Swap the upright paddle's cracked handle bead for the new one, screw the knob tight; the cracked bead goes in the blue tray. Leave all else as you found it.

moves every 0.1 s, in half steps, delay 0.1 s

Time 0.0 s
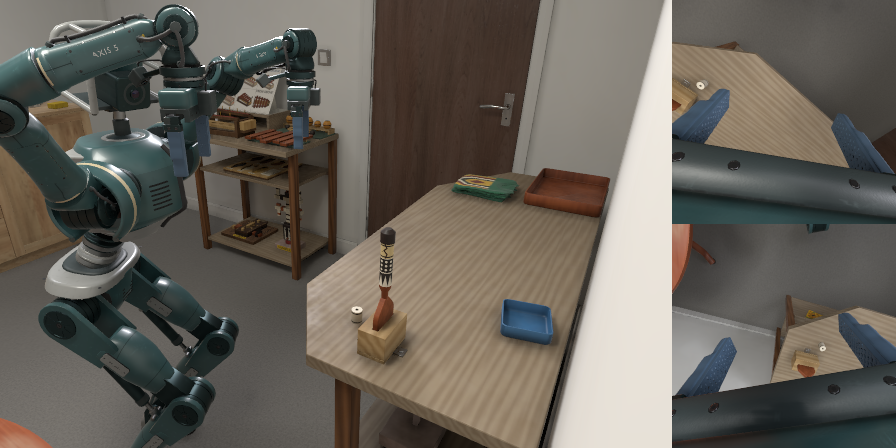C524 R438557442500600500506500600110e369529429 L479567522500600500506500600110e426534570

hold
R500496500 L500496500
R500484500e500484500 L500484500e500484500
R500468500e500466500 L500468500e500466500
R500454500e501456502 L500454500e501458497
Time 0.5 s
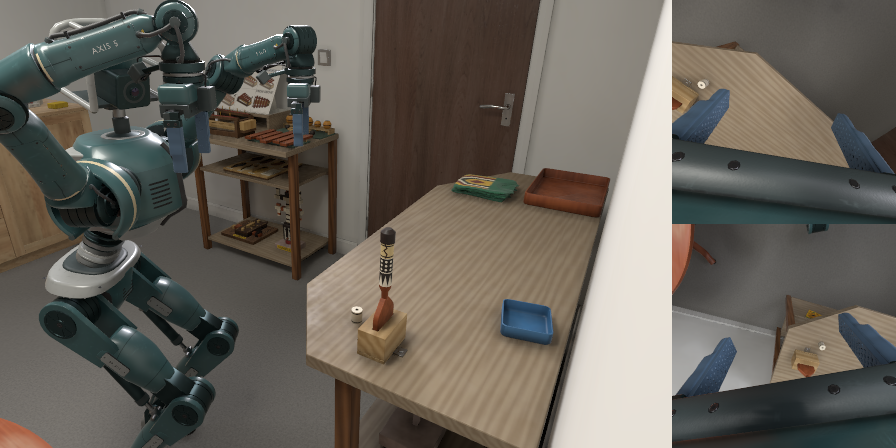C524 R439554442500600500506500600110e369525429 L479563522500600500506500600110e426531570

R500446500e502454504 L500448500e501462493
R500452500e501458502 L500454500e501462497
R500460500e500460500 L500460500e500462500
R500464500e499462498 L500462500e500460500
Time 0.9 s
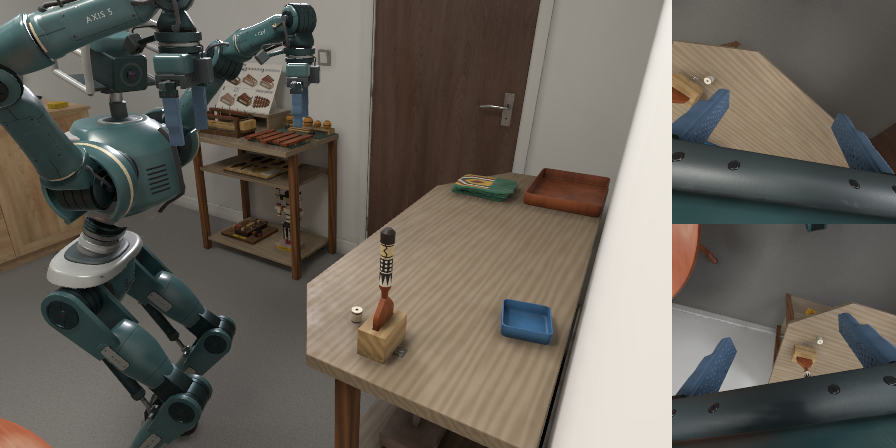C524 R438543442500600500506500600110e370515430 L479552522500600500506500600110e426522569

R500462500e499460498 L500462500e500460500
R500462500e499460498 L500462500e500460500
R500466500e499462498 L500464500e499458503
R500478500e497466495 L500476500e499460507
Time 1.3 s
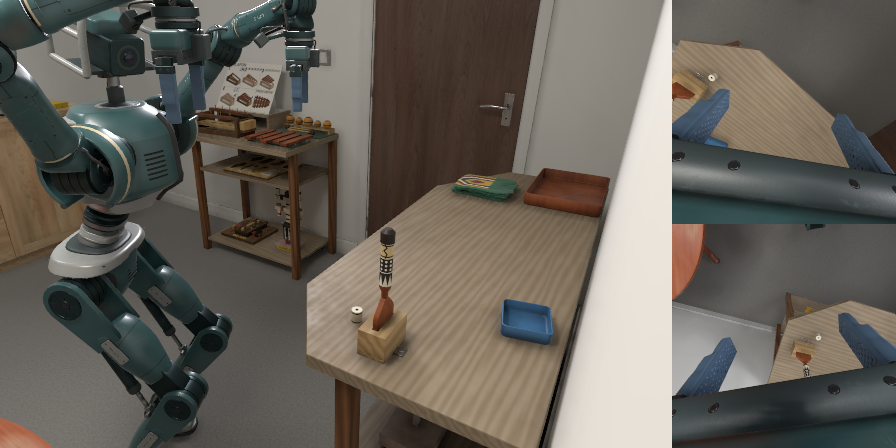C524 R438535442500600500506500600110e370507430 L479544522500600500506500600110e426513569

R500492500
hold
hold
hold
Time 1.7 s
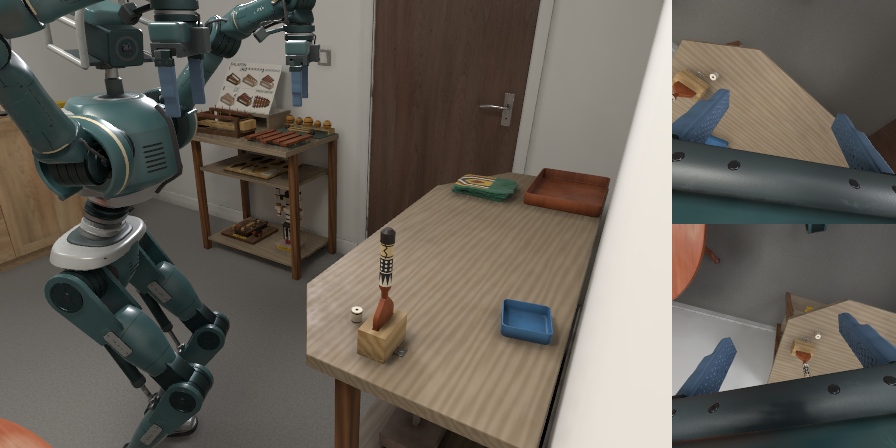C524 R439534442500600500506500600110e369505429 L479543522500600500506500600110e426510570

hold
B501499499
B505496495
B512491488
B520484480
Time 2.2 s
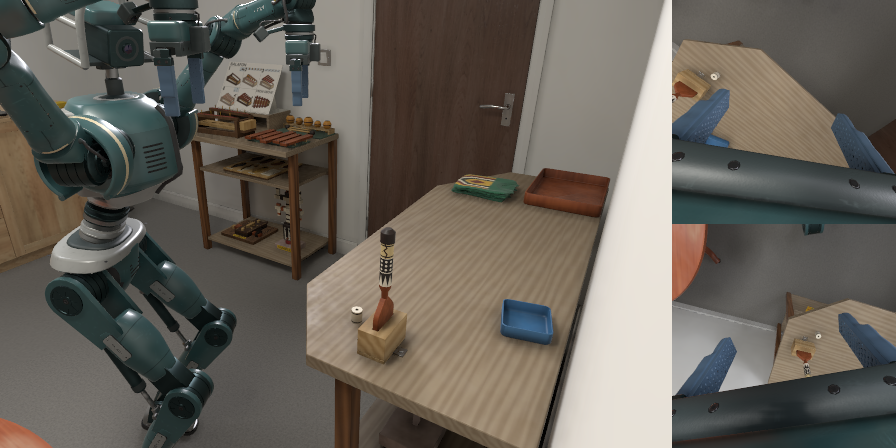C524 R439533440500600499507501600110e370505427 L480543520500600499507500600110e429510567

B527478473
B533473467
B538469462
B541466458
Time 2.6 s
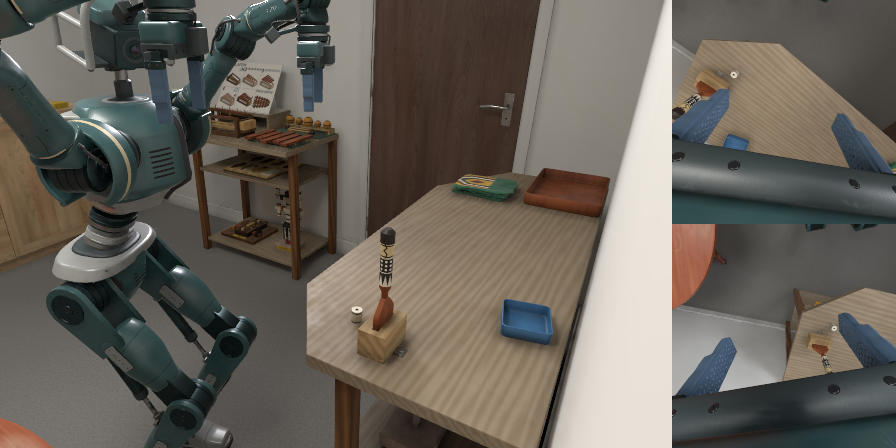C524 R442533422500600499516501599110e372505414 L490543498500600500516500599110e445510548

B542464456
B543464455
B543464456
B541465458
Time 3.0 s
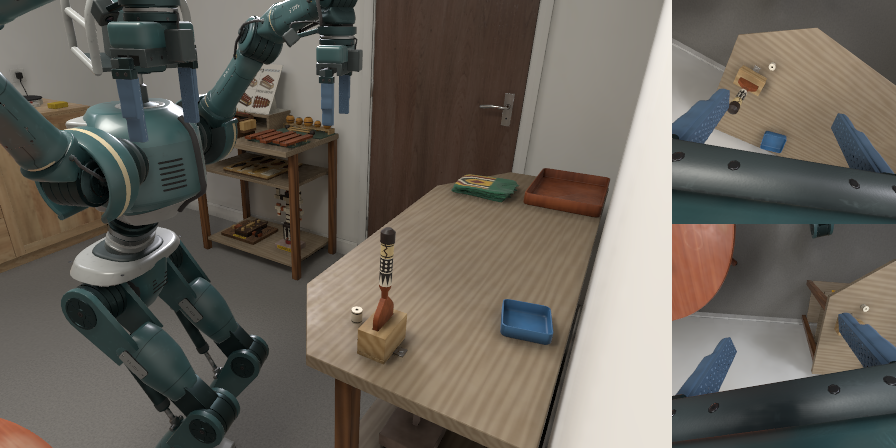C524 R444534395500600500529500596110e373505396 L502543463500600500529500596110e463510519

B538468461
B534472465
B529477470
B522482477
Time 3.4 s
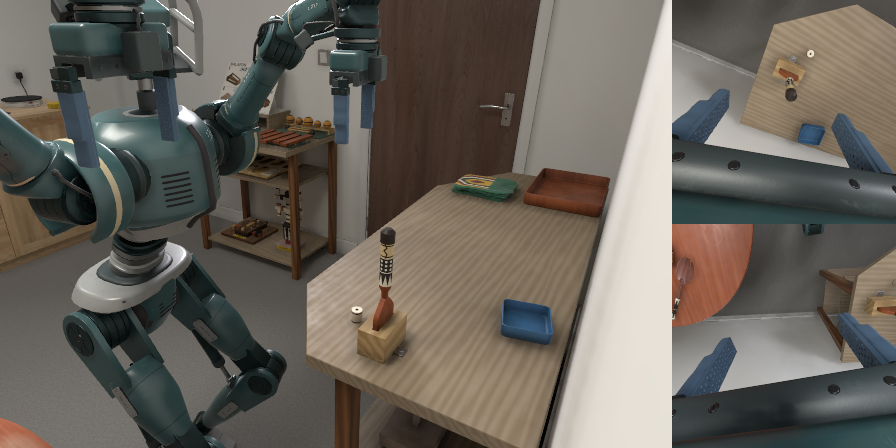C524 R442534371500600500540500592110e373505382 L508543432500600500540500592110e476510493

R499498503 B515488485
B507494493
hold
hold
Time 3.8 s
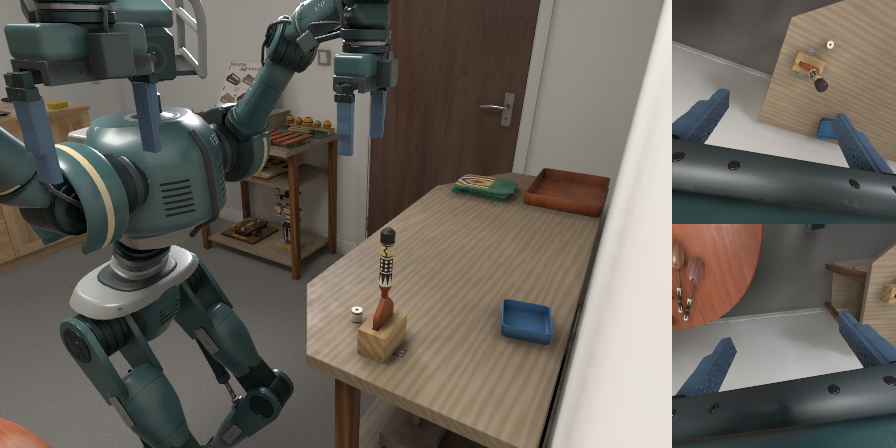C524 R441534363500600500544500590110e372505378 L509543421500600500543500590110e478510486

hold
hold
L503502501500498500460
L512508510502486504460
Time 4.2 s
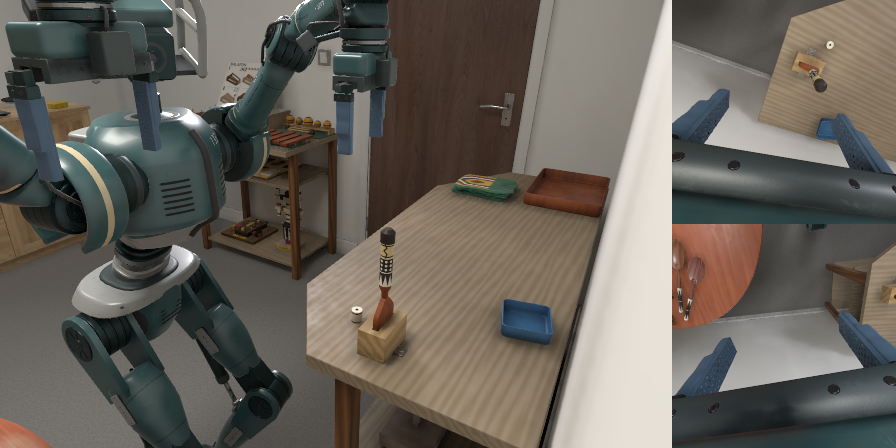C524 R441534363500600500544500590110e372505378 L509543422500600500543500590110e478510487

L524516519502472508460e531514511
L541528531503452514460e551526521
L555540541504436521460e554528526
L561546547503426523500e551524537
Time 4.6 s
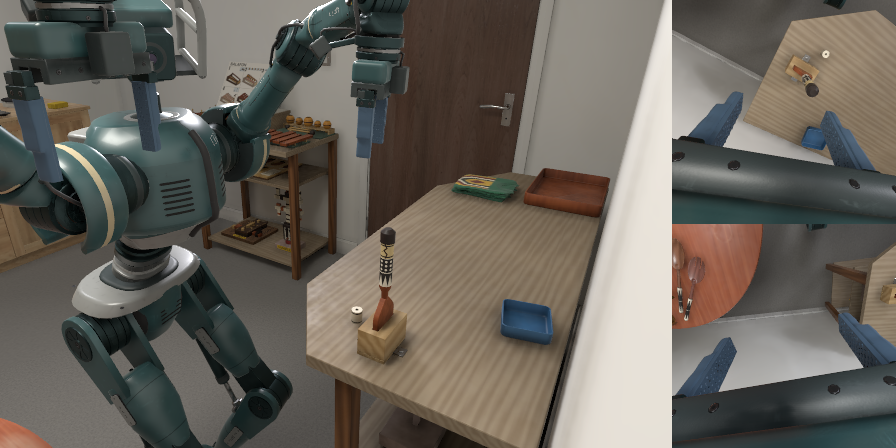C524 R441534363500600500544500590110e372505378 L516548427491600501516501599075e487515491

L558546551499422523500e557522558
L556546554494420523500e556518581
L552546556491420523500e553518597
L548546558488420520500e546518614
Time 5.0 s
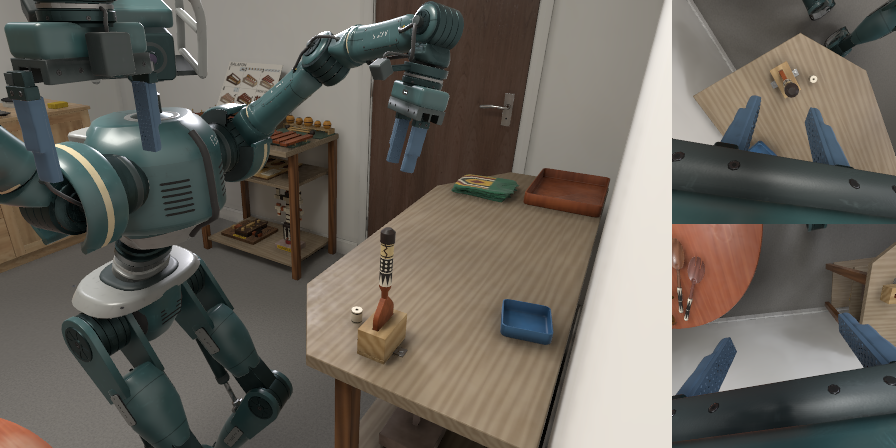C524 R441534363500600500544500590110e372505378 L529558439476596488457500591049e499519508

L545546560484420517500e535522626
L540546563483420516500e523528635
L535544567480420513500e509532642
L534544573478420509500e494540648
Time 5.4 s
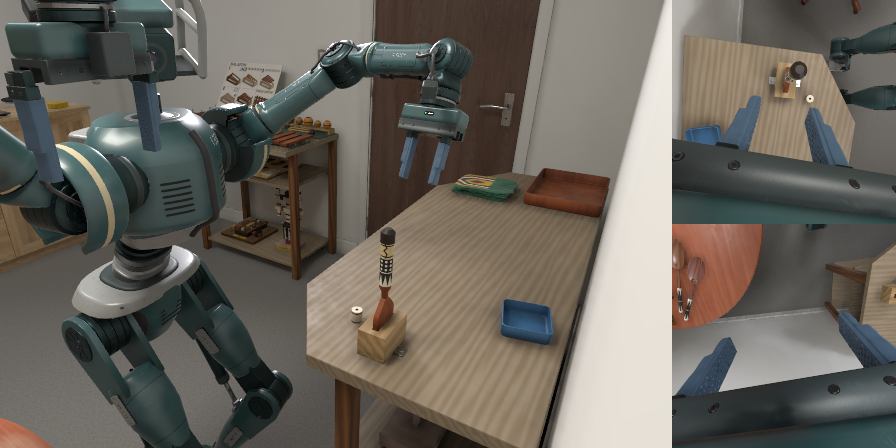C524 R441533363500600500544500590110e372505378 L538568452479590462413500549049e505525537

L528544576477420508500e482550643
L526542575477424503500e473560634
L522538572479430499500e465562615
L517528554486448498500e470554581
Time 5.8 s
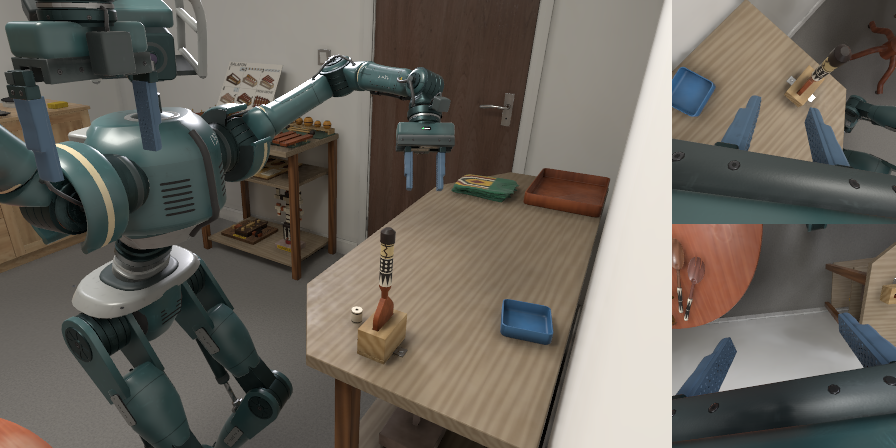C524 R441533363500600500544500590110e372505378 L544578469505581441400500492049e499537566

L510518536490466498500e480540549
L507510517496484500500e490520523
hold
L500500500
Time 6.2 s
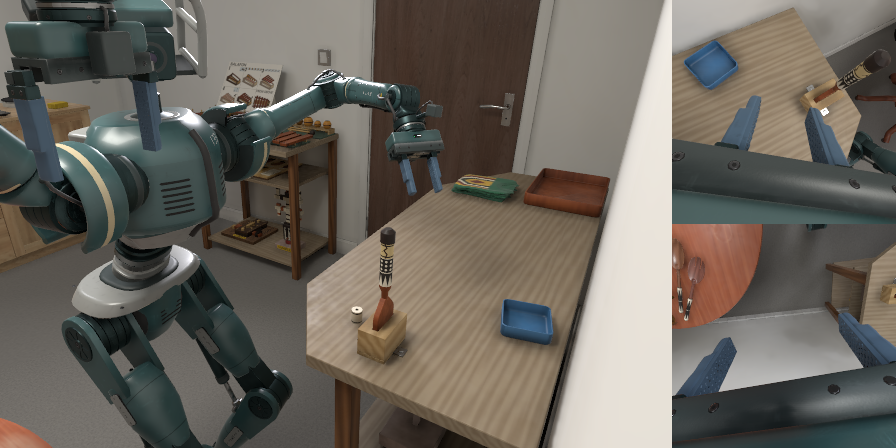C524 R441534363500600500544500590110e372505378 L546581475519576438404500471049e496543573

hold
hold
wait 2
R503502501501502497500
R507506501502504495500
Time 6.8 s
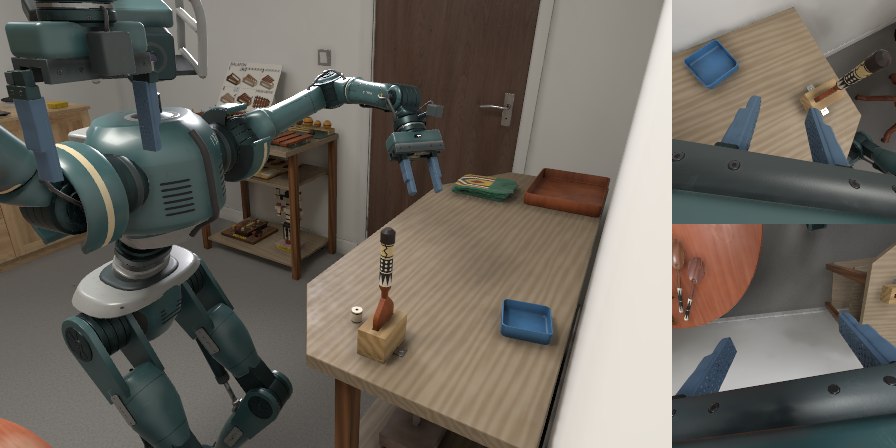C524 R441534363501600500544500590110e372505378 L546581475518577439404500471049e496543573

R509510500501506493500
R513512500503510489500 L500500500500498500500
R519516501506514486500
R524520503507516483500e487516484
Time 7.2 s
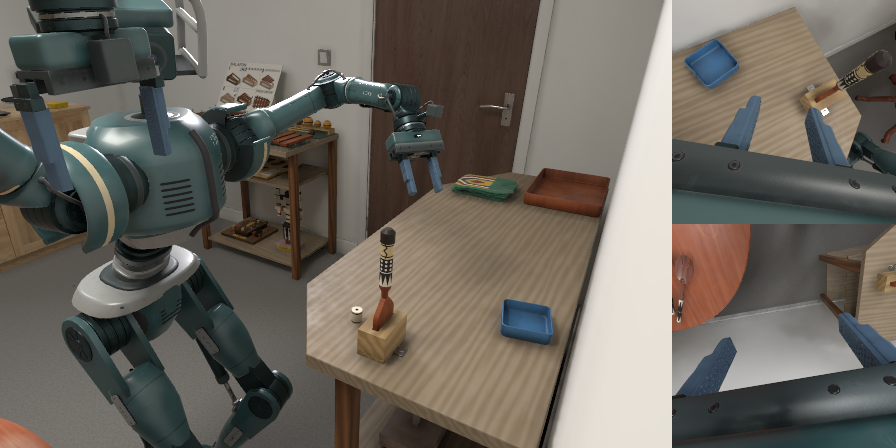C524 R444536364509600502551494586110e370506377 L546581475519577439405500470049e496543573

R528520506508520480500e485520481
R531520507511522478500e481524481
R532518510516524474500e478528480
R537518515520526469500e475532477
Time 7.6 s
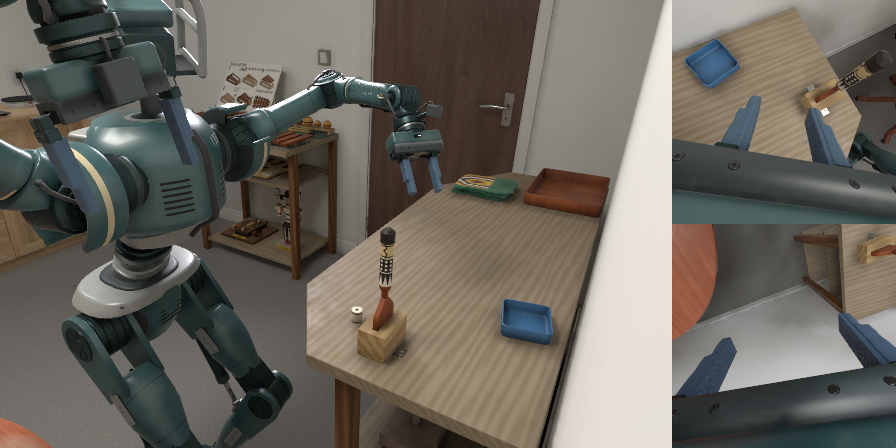C524 R451541365526596508562477575110e366511372 L546581475519577439405500470049e496543573

R539514518525526466500e471538475
R541504522532526463500e468548469
R537492523538526460500e464560467
R530480523539520457500
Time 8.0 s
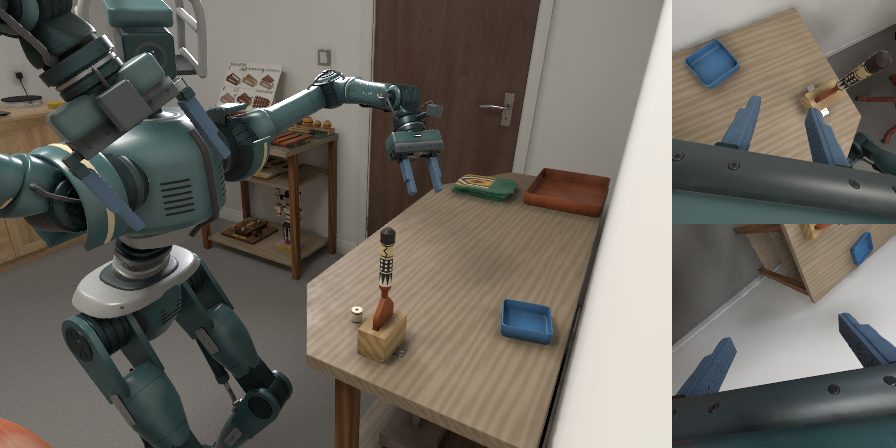C524 R460542370554581521564444553110e359522366 L546581475519577439405500470049e496543573

R521468518538510455500
R511458512533502456500
R502450508529494456500e482588466
R497446508523488454500e494592467
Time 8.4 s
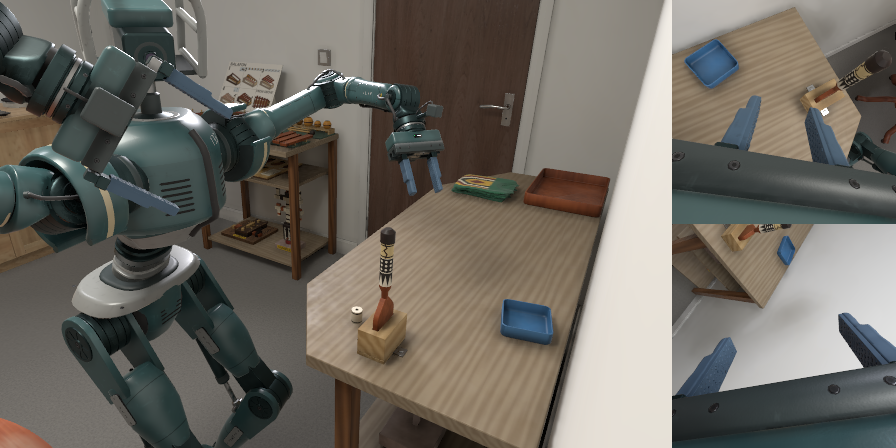C524 R463533373578551537541414532110e354540358 L546581475519577439404500470049e496543573

R494442510518484452500e509594466
R493440513515480451500e527592466
R493438522513476452500e541588467
R495436530512476453500e558582468 Le500502500
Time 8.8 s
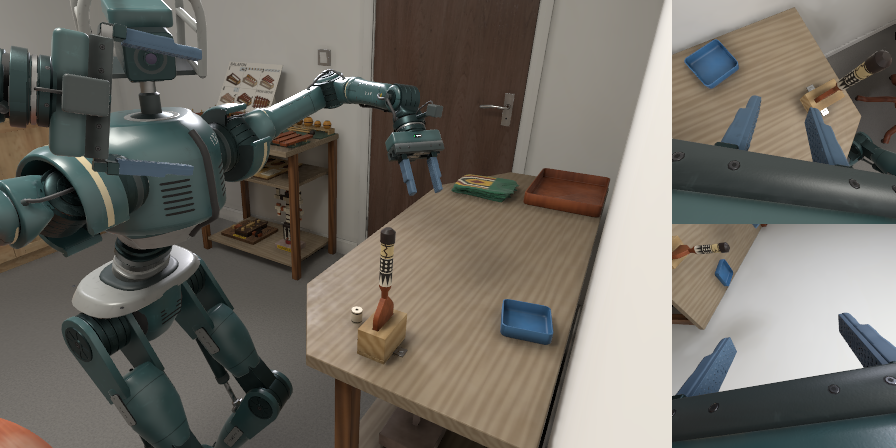C524 R461520377583515554502403523110e359561351 L546581475519577439405500470049e496543573

R495432539512474453500e575572470
R496432547511470456500e588560474
R501438549513468464500e600546479
R513448552515466476500
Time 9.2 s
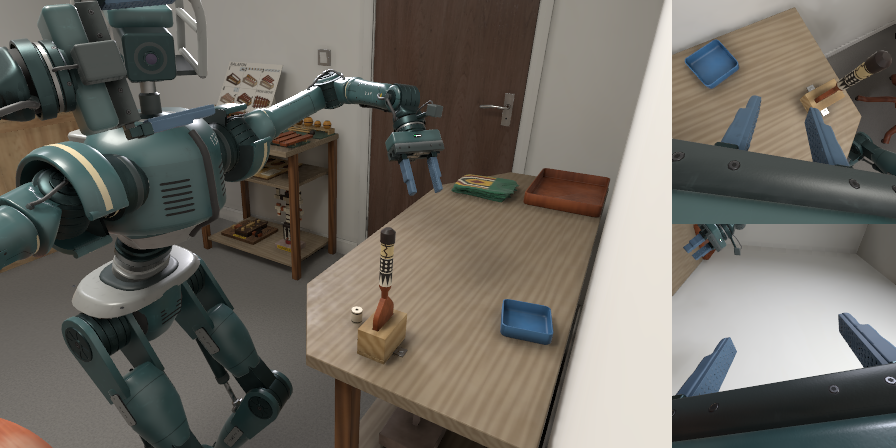C524 R461505387569484571467406511110e378574345 L546581475519577439405500470049e496543573

R533466555517464493500
R558488560518462518500
R584514566517462541500e621492511
R605542576512462562500e625488523
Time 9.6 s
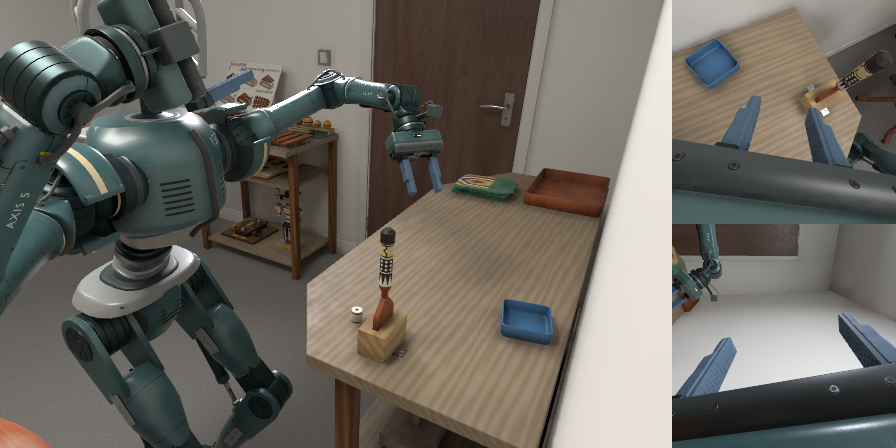C524 R473502400549480585478403490110e404575345 L546581475519577439405500470049e496543573

R615566586505466579500e615476530
R613582595495474586500e602462535
R602592600487480588500e594460541
R587600601480488587500e586456548 Le500502500
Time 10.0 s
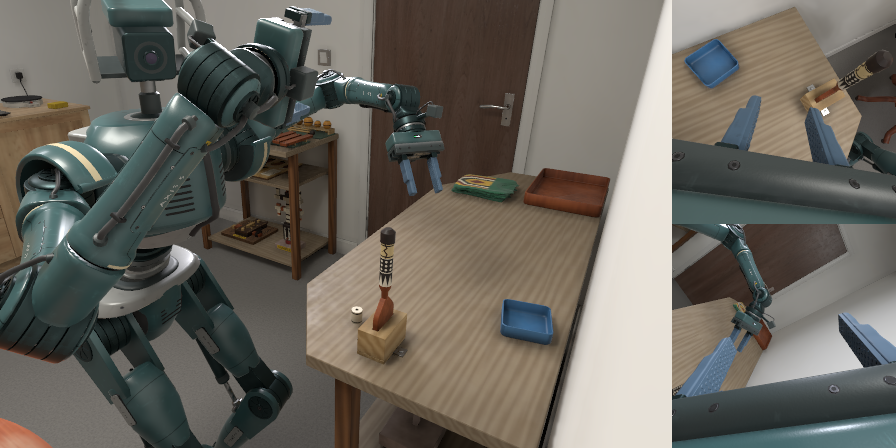C524 R497519421533508594542409494110e429568353 L546581475519577439405500470049e496543573

R574606599473496586500
R562610589466504581500
R549608576460510575500
R539604561457518568500
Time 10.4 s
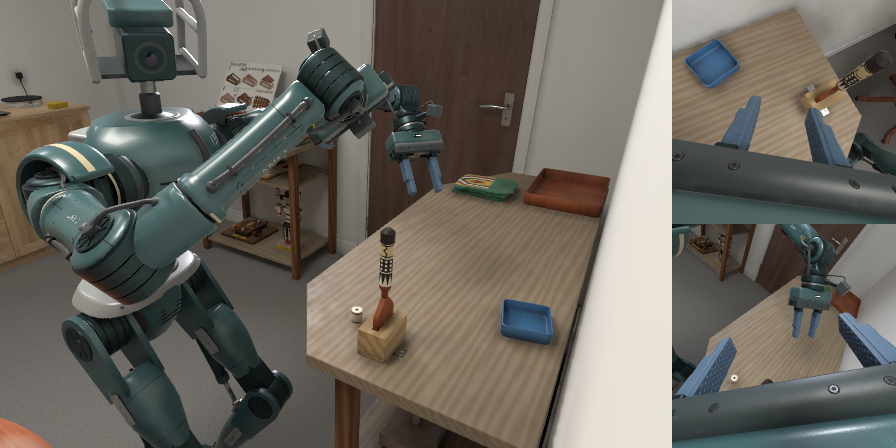C524 R511543442516547587587452511110e445557366 L546581475519577439405500470049e496543573

R531598547452524559500
R526592532451528553500
R521580518451532544500
R519568506453534536500e524456559
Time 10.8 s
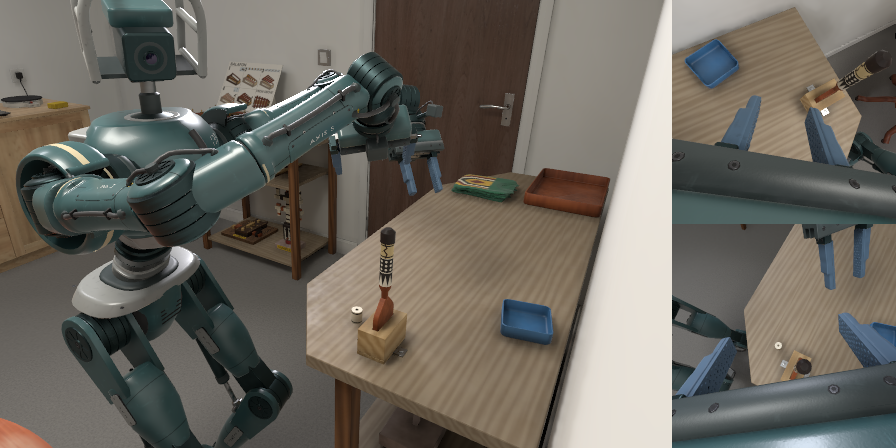C524 R517563450505580560600493501110e454547380 L546581475519577439405500470049e496543573

R516556496454534529500e519458558
R514546488456534523500e515464555
R512534485459534517500e511468551
R510524481464532512500e508474545
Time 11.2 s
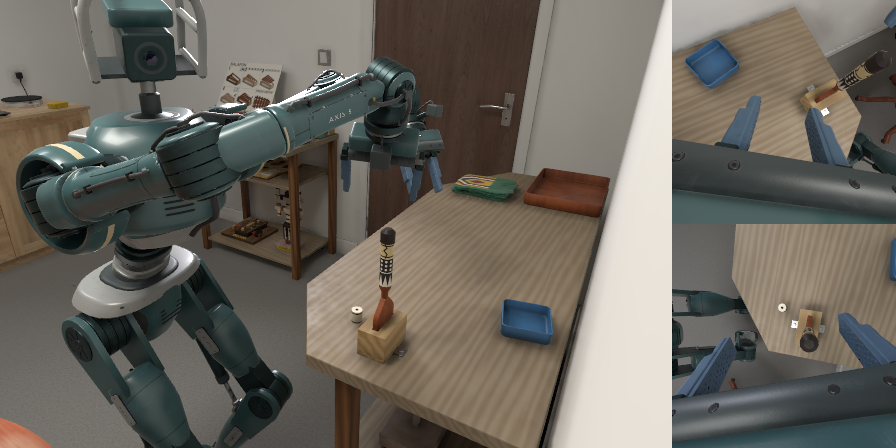C524 R520574447501595530596508474110e457538393 L546581475519577439405500470049e496543573

R508518480466528509500e505478540
R507512483471524504500
R506506486476522501500
R504502487480518501500
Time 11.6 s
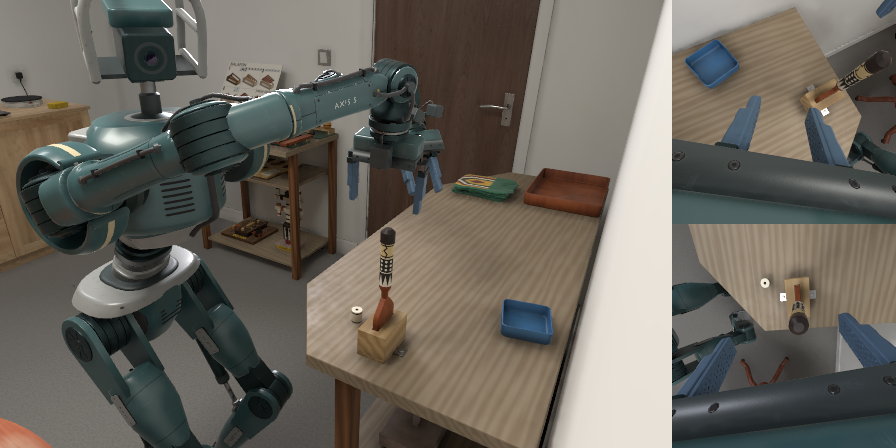C524 R522576443500600507589503454110e458534400 L546581475519577439405500470049e496543573

R503500489487512500500
R503500492491508500500
hold
R500500500
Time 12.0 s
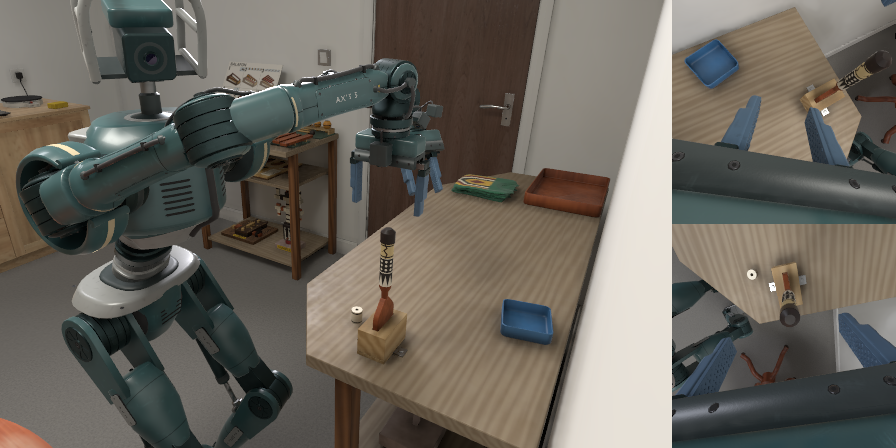C524 R522576442500600500585500448110e459533403 L546581475519577439405500470049e496543573

hold
hold
R503518496500506500460
R504538491500514500460
R504552491500514500460e503516485
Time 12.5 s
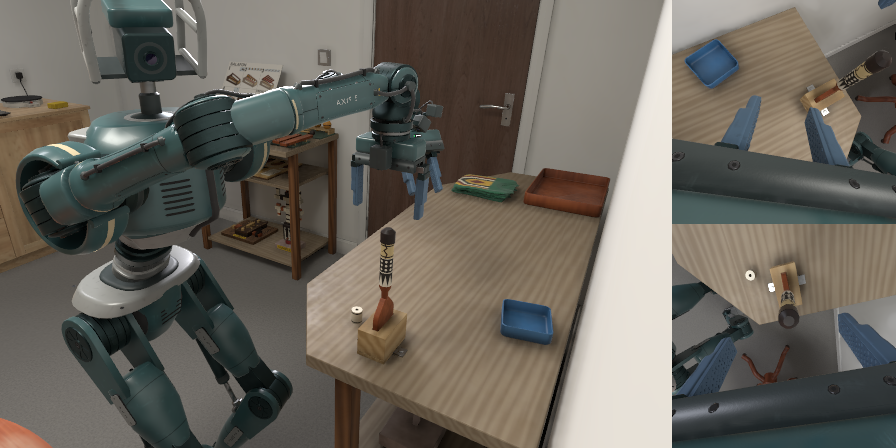C524 R523580441500600500582500443100e459535402 L546581475519577439405500470049e496543573

R504556491500510500460e504516487
R502550495500506500460
R501540497500502500460
R500522500500500500467
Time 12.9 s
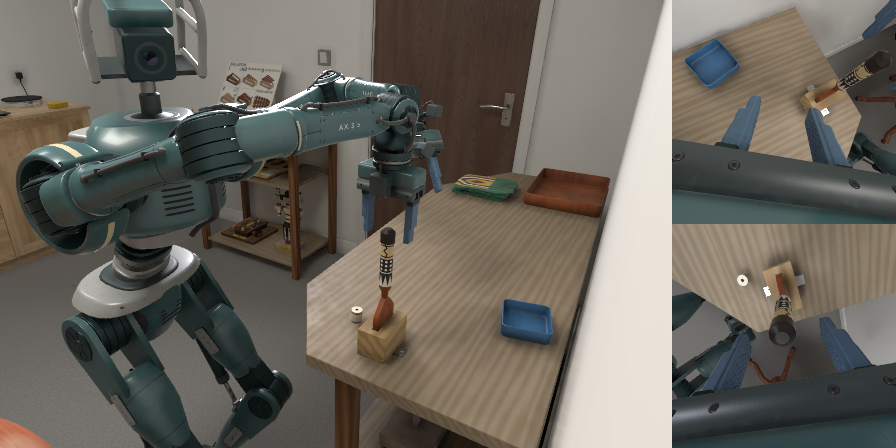C524 R523591439500600500580500439064e460539399 L546581475519577439405500470049e496543573

hold
hold
R500500500
R500500500500500500494
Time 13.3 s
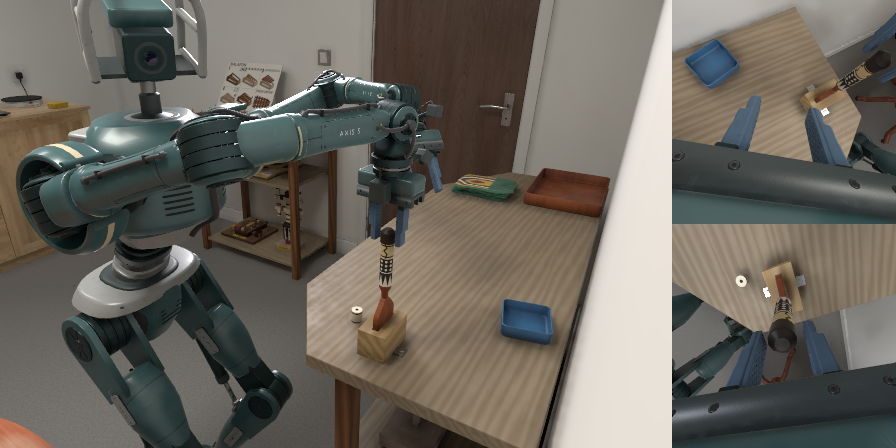C524 R523592440500600500580500439040e460539399 L546581475519577439405500470049e496543573

hold
R499498503500500500475
hold
hold
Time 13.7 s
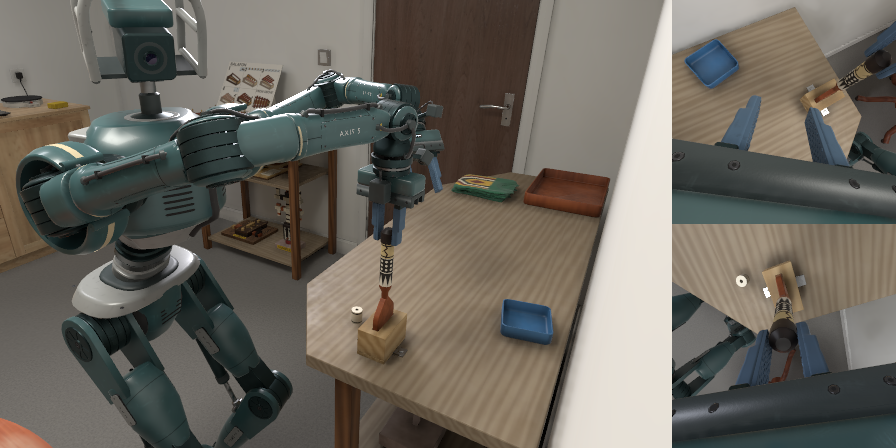C524 R523592440500600500580500439027e460539399 L546581475519577439405500470049e496543573

hold
R500498500500494500500
R500498500500456500500
R500498500500414500500
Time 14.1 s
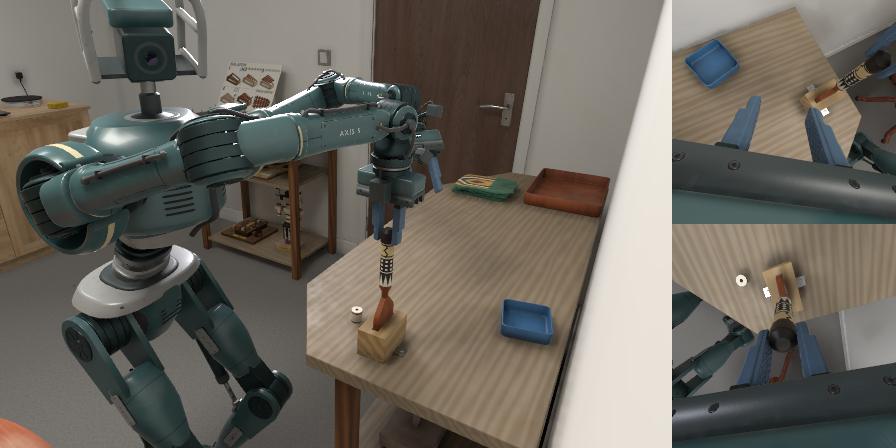C524 R523592440500600500587500451027e460540399 L546581475519577439405500470049e496543573

R500498500500396500500e501508497
R498500501500394500500
R498500501500394500500
R500500500501394502500e502510499
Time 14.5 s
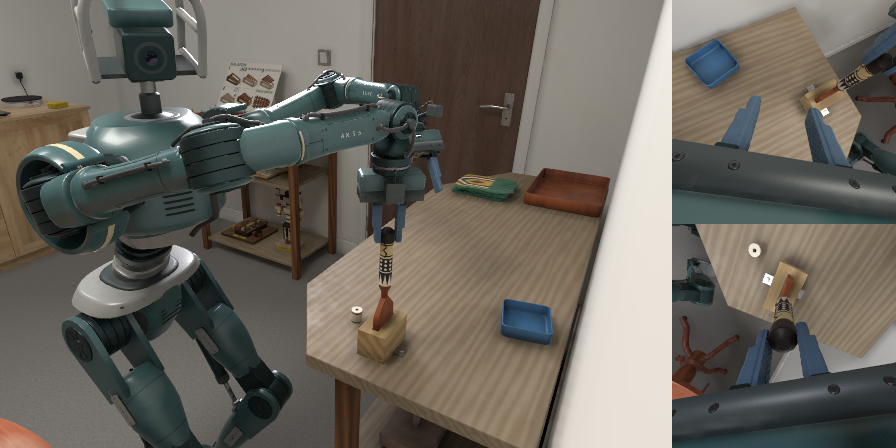C524 R523592440501600499596500528027e461542398 L546581475519577439405500470049e496543573

R500498500501394502500
R498498501500392500500
R498500501502392499500e500508496
R500500500502394499500
